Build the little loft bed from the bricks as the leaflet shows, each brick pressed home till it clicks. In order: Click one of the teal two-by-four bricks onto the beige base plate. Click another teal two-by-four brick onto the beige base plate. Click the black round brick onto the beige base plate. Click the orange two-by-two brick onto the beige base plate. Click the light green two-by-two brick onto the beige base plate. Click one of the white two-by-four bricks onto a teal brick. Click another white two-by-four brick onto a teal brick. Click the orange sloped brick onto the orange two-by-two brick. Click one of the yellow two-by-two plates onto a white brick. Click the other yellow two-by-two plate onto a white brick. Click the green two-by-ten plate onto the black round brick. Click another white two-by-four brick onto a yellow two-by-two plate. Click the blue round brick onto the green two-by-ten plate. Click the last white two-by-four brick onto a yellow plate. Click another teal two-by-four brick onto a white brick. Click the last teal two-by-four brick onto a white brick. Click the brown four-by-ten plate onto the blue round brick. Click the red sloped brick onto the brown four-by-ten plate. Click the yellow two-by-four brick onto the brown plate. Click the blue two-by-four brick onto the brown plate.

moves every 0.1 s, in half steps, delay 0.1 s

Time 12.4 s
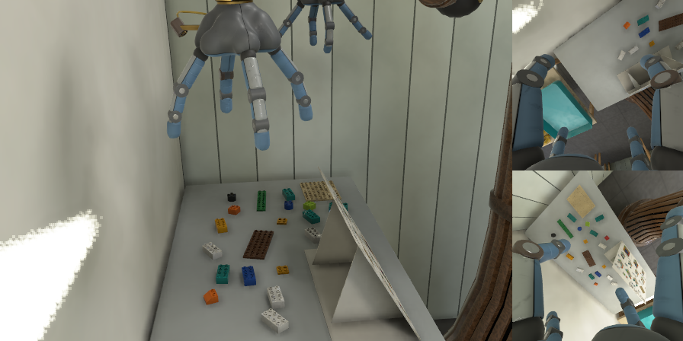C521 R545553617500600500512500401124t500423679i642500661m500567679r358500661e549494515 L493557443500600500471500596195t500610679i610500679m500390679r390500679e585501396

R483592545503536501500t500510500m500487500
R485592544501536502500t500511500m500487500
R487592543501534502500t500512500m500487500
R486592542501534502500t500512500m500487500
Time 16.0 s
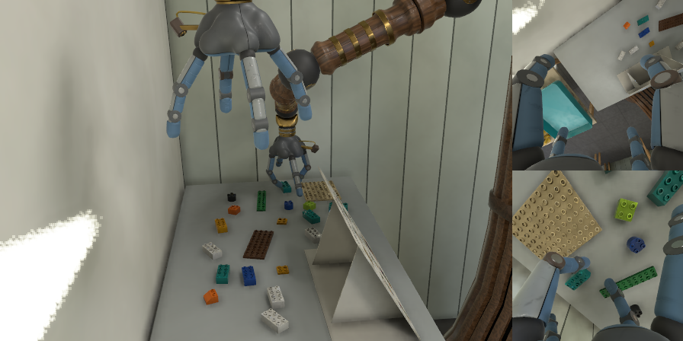C521 R523679666500600500402500479046t500467679i646500657m500533679r354500658e528561574 L493557444500600500471500596195t500610679i610500679m500390679r390500679e585501396

hold
hold
R502494499t500494500m500506500
R503490501t500488500m500512500
R501486502500504500500t500484500m500516500
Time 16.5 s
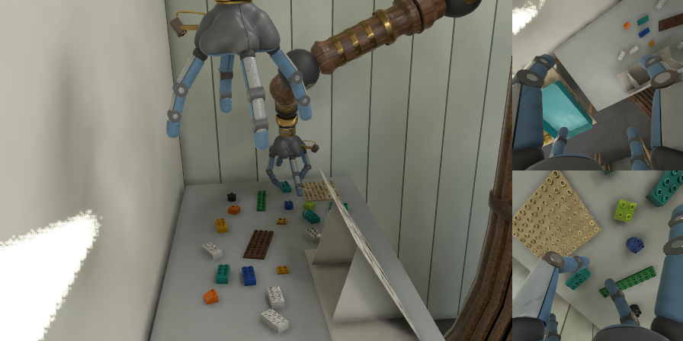C521 R523679666500600500402500479052t500464679i646500657m500536679r354500658e528561574 L493557444500600500471500596195t500610679i610500679m500390679r390500679e585501396

R501484502500508500500t500483500m500518500
R498484505500514500500t500483500m500518500
R498484510500522500500t500483500m500518500
R495486513500530500500t500489500
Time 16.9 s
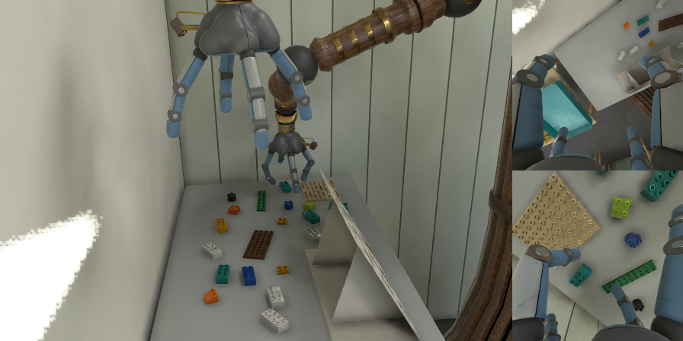C521 R522676667501600500401501488096t500441679i646500657m500557679r354500658e527559574 L493557444500600500471500596195t500610679i610500679m500390679r390500679e585501396

R497488517500536500500
R495490518500536500500
R495492518501536502500
R498492519500538500500
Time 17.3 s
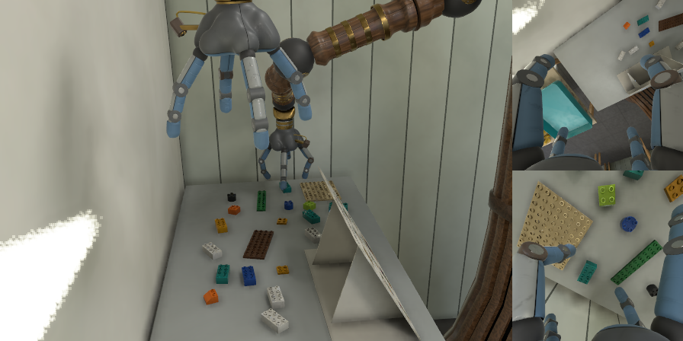C521 R520674671501600500401501515113t500434679i646500657m500566679r354500658e525555579 L493557444500600500471500596195t500610679i610500679m500390679r390500679e585501395

R498492519500538500500
R498494521500538500500
R498498521501536502500
R499500522501536502500e499502522
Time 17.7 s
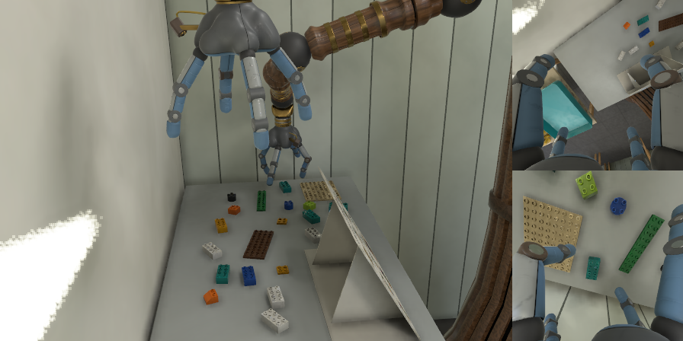C521 R520673676501600500410501543113t500433679i646500657m500566679r354500658e524551584 L493557444500600500471500596195t500610679i610500679m500390679r390500679e585501395

R501500522500538500500
R501502522500538500500
R501502522500536500500
R500504520500536500500
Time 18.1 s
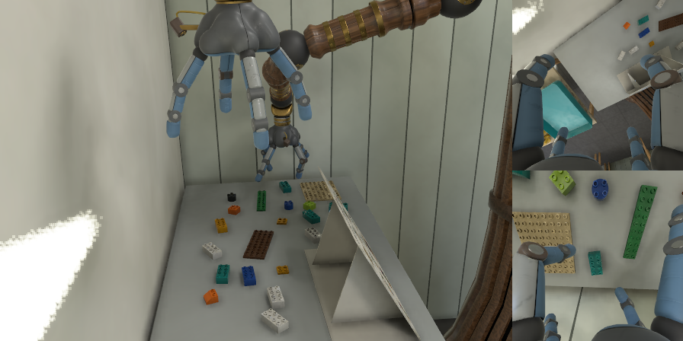C521 R519674681501600500426500567113t500433679i646500657m500566679r354500658e523551590 L493557444500600500471500596195t500610679i610500679m500390679r390500679e585501396

R500506520501536502500
R501508517501538502500
R500508515500536500500
R500508513500530500500
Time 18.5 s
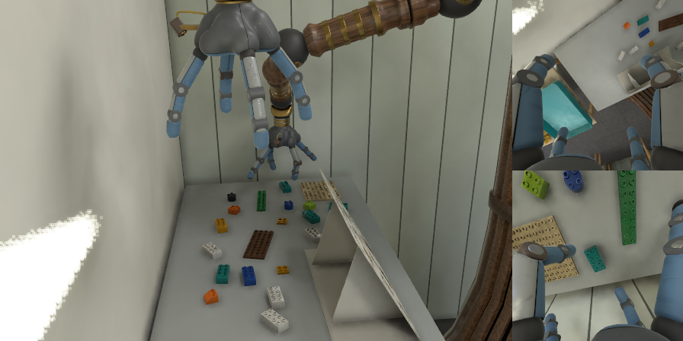C521 R519676685500600500448500586113t500433679i646500657m500566679r354500658e524550596 L493557444500600500471500596195t500610679i610500679m500390679r390500679e585501396

R502510510501522502500
R503508505501514502500
R503506501500506500500
R502504499500502500500
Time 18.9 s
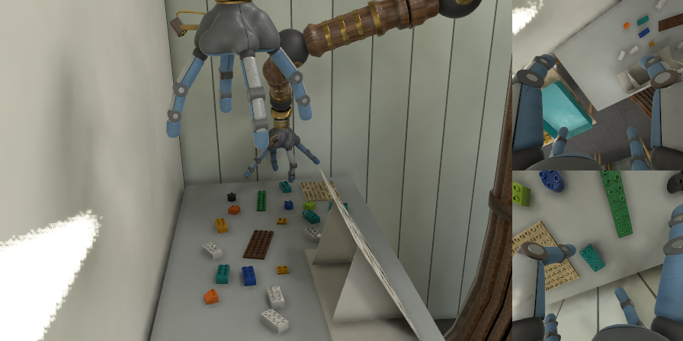C521 R518678687500600500462500593113t500433679i646500657m500566679r354500658e524551600 L493557444500600500471500596195t500610679i610500679m500390679r390500679e585501396

R502504499
hold
hold
hold
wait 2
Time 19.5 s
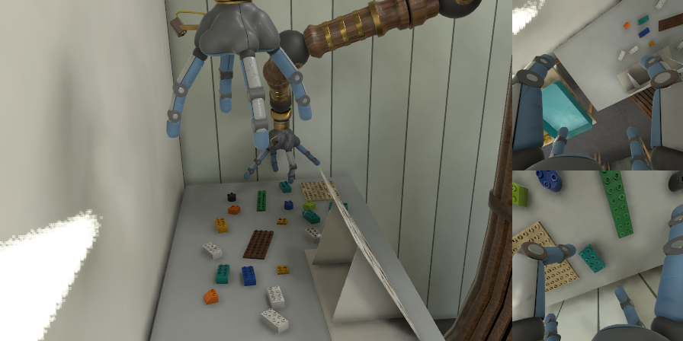C521 R518679687500600500462500593113t500433679i646500657m500566679r354500658e525552600 L493557444500600500471500596195t500610679i610500679m500390679r390500679e585501396

R504504498
R504510498
R504518498
R502524499
R502524499
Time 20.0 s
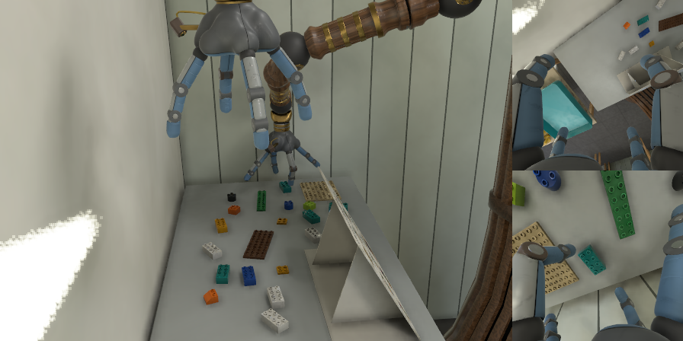C521 R519682687500600500462500593113t500433679i646500657m500566679r354500658e525554601 L493557444500600500471500596195t500610679i610500679m500390679r390500679e585501396

R502522499
R504516498
R502508499
R502502499
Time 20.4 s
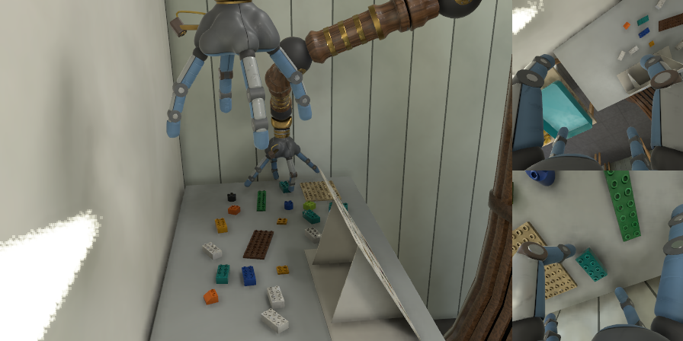C521 R519687687500600500462501593113t500433679i646500657m500566679r354500658e527557603 L493557444500600500471500596195t500610679i610500679m500390679r390500679e585501396

hold
hold
hold
R502498499t500505500m500495500
hold
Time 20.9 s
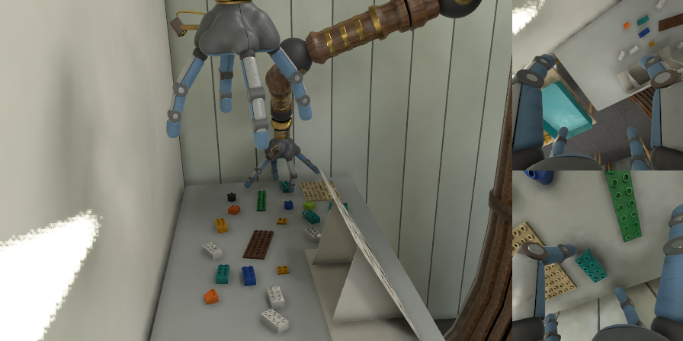C521 R519688687500600500462500593113t500434679i646500657m500566679r354500658e527557603 L493557444500600500471500596195t500610679i610500679m500390679r390500679e585501396

Rt500505500m500495500
R502498499t500505500m500495500
Rt500505500m500495500
Rt500505500m500495500
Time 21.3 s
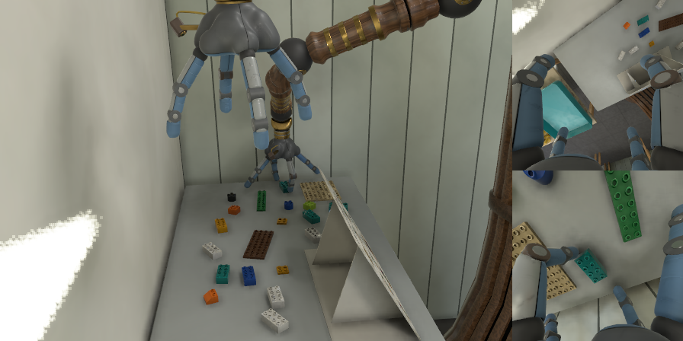C521 R519688687500600500462500593100t500441679i646500657m500560679r354500658e527558603 L493557444500600500471500596195t500610679i610500679m500390679r390500679e585501396

Rt500505500m500495500
Rt500505500m500495500
Rt500505500m500495500
Rt500505500m500495500
